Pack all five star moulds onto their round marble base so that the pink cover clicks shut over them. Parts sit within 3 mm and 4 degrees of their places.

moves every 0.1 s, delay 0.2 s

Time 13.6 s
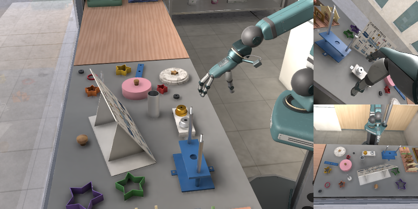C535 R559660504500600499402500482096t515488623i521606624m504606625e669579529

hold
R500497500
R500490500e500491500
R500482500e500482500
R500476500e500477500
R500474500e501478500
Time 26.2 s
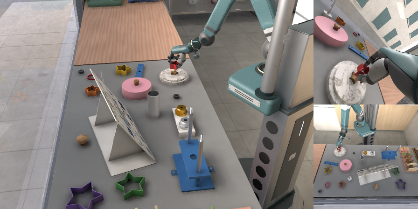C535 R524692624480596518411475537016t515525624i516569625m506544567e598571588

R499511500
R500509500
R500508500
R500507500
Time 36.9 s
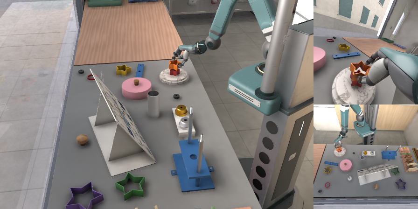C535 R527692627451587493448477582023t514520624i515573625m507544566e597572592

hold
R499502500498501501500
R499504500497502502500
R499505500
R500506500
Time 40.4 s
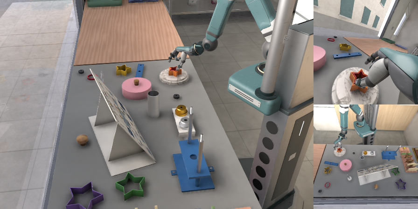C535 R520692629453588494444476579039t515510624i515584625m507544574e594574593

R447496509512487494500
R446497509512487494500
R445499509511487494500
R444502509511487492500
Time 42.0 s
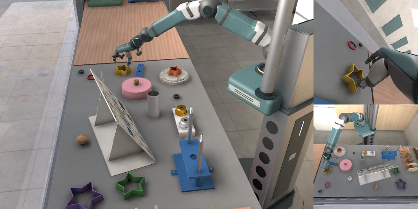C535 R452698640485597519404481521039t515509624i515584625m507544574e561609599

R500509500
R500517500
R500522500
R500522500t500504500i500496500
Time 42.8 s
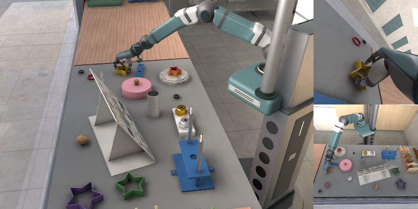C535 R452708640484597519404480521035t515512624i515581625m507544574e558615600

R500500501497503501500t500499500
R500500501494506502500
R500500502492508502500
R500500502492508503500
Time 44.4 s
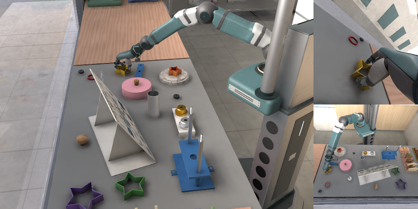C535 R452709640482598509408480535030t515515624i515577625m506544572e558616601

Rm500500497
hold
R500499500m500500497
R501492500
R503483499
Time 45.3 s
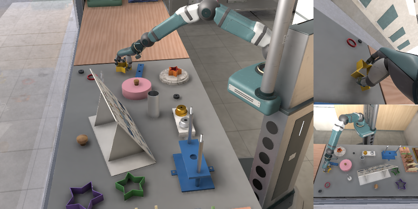C535 R454703640481598510409479535030t515515624i515577625m506544566e561610600

R550486487502501506500
R551489487502502505500
R551491487502502503500
R551493487
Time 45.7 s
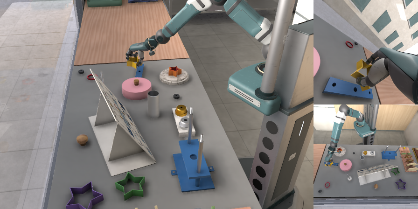C535 R474693635473595514412469536030t515515624i515577625m506544566e575589595

R551495487500502498500
R551496488499502497500
R550498488498502495500
R549500488497502493500
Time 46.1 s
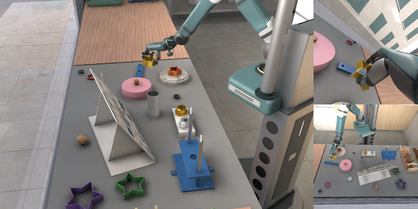C535 R493691630471595516413468537030t515515624i515577625m506544566e584580593

R545502489497502492500
R539502490497502493500
R529503493498502495500
R520505496498501497500
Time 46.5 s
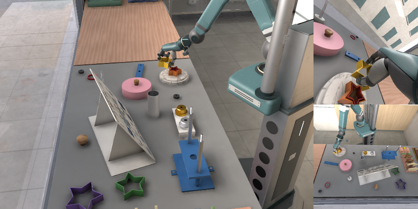C535 R514690625479597513412476540030t515515624i515577625m506544566e595573589

R510506498t499506500i502495500m500500501
R504504500500500499500
R501502501500500499500
R500501500
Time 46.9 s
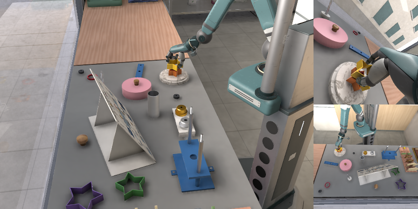C535 R523692623484598511411481542030t515515624i515577625m506544566e599570588

hold
hold
R500500501498502501500
R501501501497504502500
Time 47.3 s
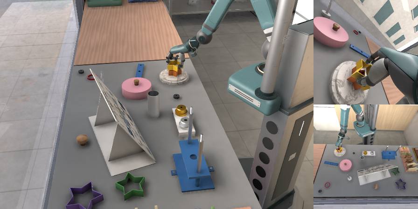C535 R524693623485598511411481542030t514516624i516578625m506544566e598571588

R501503501
R500505500499501500500
R500507500
R500509500t501505499i499494499
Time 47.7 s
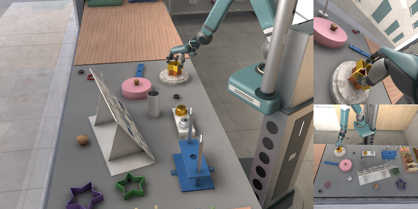C535 R524694623484598509413481546030t514516624i516578625m506544566e597571588

R500511500
R500511500
R500511500501499500500
R500510500
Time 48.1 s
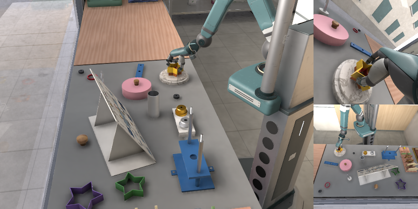C535 R524699623484598509413482546030t514515624i515577625m506544566e594573590

R500507500
R500504500
R500502500
R500501500
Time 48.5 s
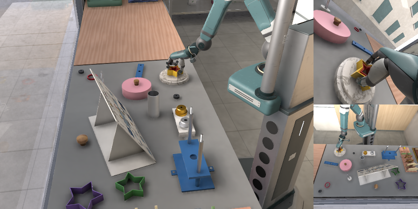C535 R523702623484598509413481545030t514515624i515577625m506544566e591575592

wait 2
Rt500503500i500498500
Rt501500500i500499500
Rt500498500i500502500
Rt500496500i500504500
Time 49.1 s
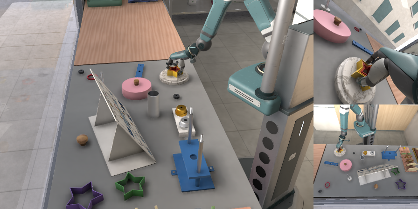C535 R523702623484598509413481545030t514515624i515577625m506544566e591575592

Rt500495500i500506500m500500502
Rm500500505
Rm500500506
Rm500500505
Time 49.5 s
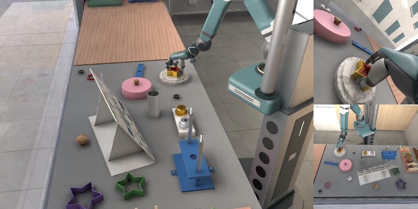C535 R523702623484598509413481545036t515511624i515581625m506544567e591575592

hold
hold
Rt500501500m500500501
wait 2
R500492500
R500482500
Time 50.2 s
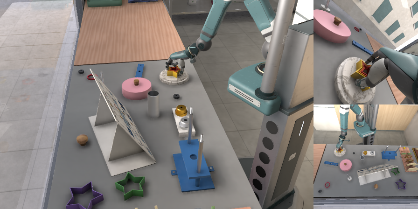C535 R523702623484598509413481545039t515509624i515584625m506544574e591575592

R500470500
R499461501
R497454504
R494450507501501501500
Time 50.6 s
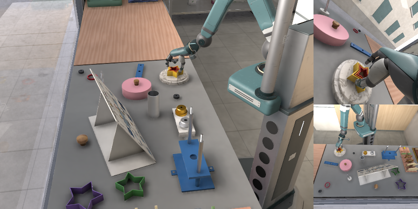C535 R523693623484598509413481545039t515510624i515584625m506544574e600570587

R489451513501502503500
R483455519502502504500
R480459523502502504500
R479463523502502504500
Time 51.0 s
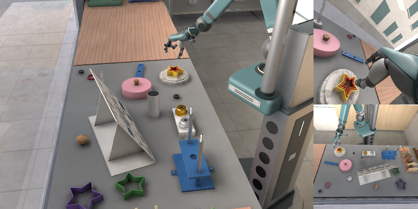C535 R521675626482598510414479546039t515510624i515584625m506544574e610565582

R482470520502502504500
R486477516502502504500
R491486511
R496492506
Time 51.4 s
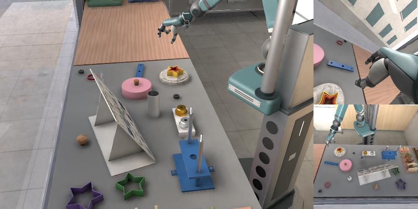C535 R512659635477596514416473548039t515510624i515584625m506544574e612565582

hold
R500499501
hold
hold
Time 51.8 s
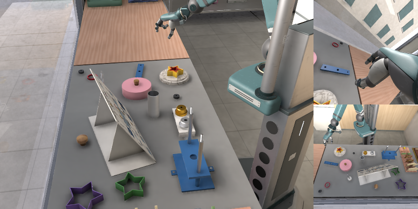C535 R509655638475596515418471548039t515510624i515584625m506544574e612565582

B500500499
B498500492
B495500478
B492500462
R501499501 B489501449
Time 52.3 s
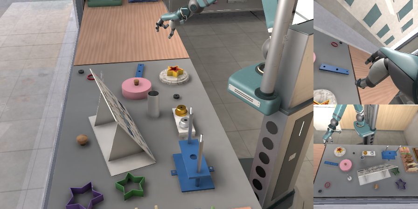C535 R512655641475596516419471551039t515510624i515584625m506544574e613565582

B487501438
B486501431
R501500500 B485501428
B485501428
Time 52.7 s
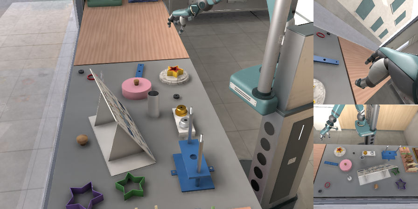C535 R531655658478596520429471564039t515510624i515584625m506544574e620565582

B485501432
B487501438
B489501449
R499500500 B492500462
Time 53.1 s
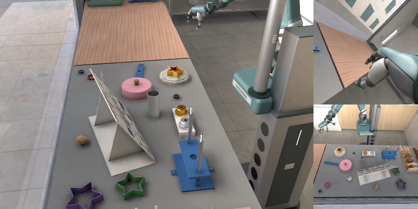C535 R554655671482596523442471576039t515510624i515584625m506544574e627565580

B495500477
B497500491
R499500500 B493500499
B483500501
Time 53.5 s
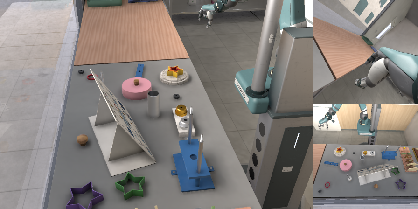C535 R567655676485596525450471581039t515510624i515584625m506544574e631565578

B471500501
B461500501
R501499499 B452500501
B445500501
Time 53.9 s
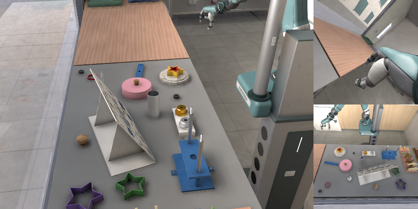C535 R567655665485596525449471581039t515510624i515584625m506544574e633565568

B438500501
B434500501
B432500500
B432500500
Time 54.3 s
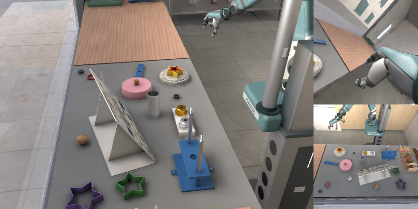C535 R570655640485596525449471581039t515510624i515584625m506544574e635565542

B434500500
B437500500
B441500500
B448500500
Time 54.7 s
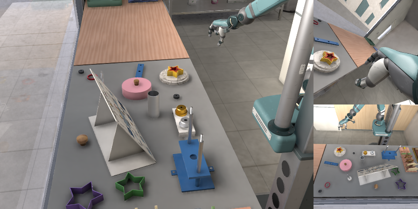C535 R573655611485596525449471581039t515510624i515584625m506544574e638565514

B457500500
B467500500
B477500500
B488500500
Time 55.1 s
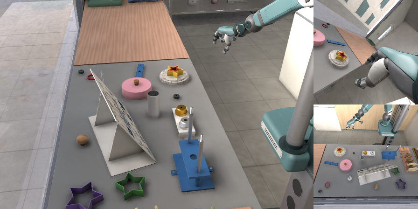C535 R576655592485596525449471581039t515510624i515584625m506544574e641565495

B497500502
B501500508
B502500516
B501500525
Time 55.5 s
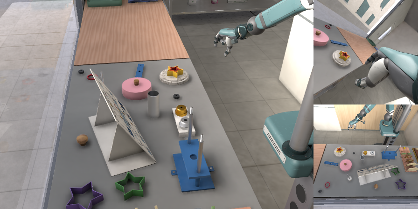C535 R575655589484596525449471581039t515510624i515584625m506544574e641565492

R499500499 B501500533
B502500541
B503500548
B503500555
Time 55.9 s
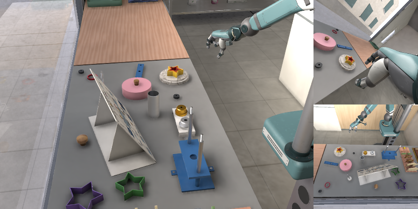C535 R562655581482596523441471575039t515510624i515584625m506544574e637565492

B503500562
B503500567
B503500572
R500500499 B503500576
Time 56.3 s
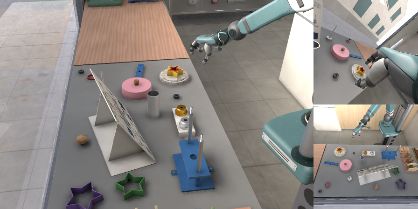C535 R542655564478596520429471564039t515510624i515584625m506544574e631565489

B504500580
B504500582
R499500500 B504500584
B504500585
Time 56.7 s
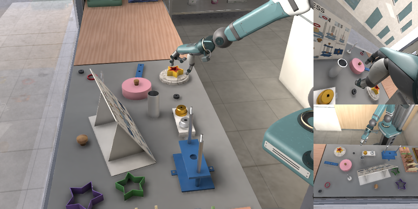C535 R520655537474596514416471546039t515510624i515584625m506544574e625565484

B504500585
B504500584
B504500583
B504500580
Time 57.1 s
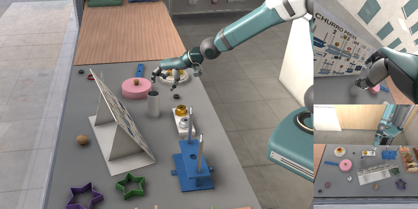C535 R506655507472596508408471526039t515510624i515584625m506544574e620565480

B504500576
B503500572
B503500567
B503500562
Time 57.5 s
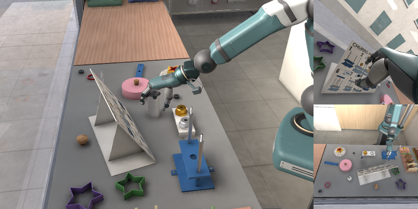C535 R498655469471596500404471502039t515510624i515584625m506544574e615565471

R500500501 B503500554
B502500548
B502500540
B502500533
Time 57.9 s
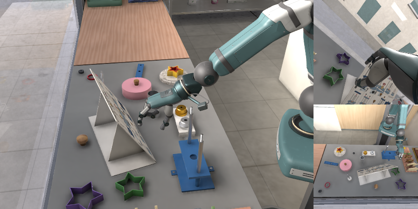C535 R498655446471596496405471487039t515510624i515584625m506544574e613565466

B502500525
R500500501 B501500517
hold
R500499501
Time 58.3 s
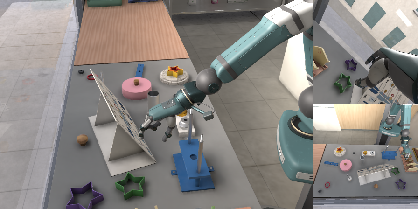C535 R499655432471596493407471478039t515510624i515584625m506544574e612565462

hold
hold
hold
R493506500501500498500t500495500i500505500
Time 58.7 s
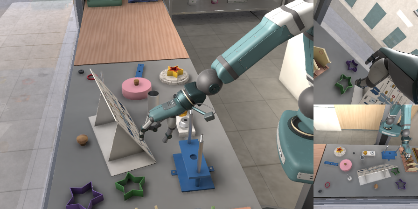C535 R499655432471596493407471478039t515510624i515584625m506544574e612565462

R484513500502500495500
R474523499503500490500
R468529499504499486500
R467530499505499484500
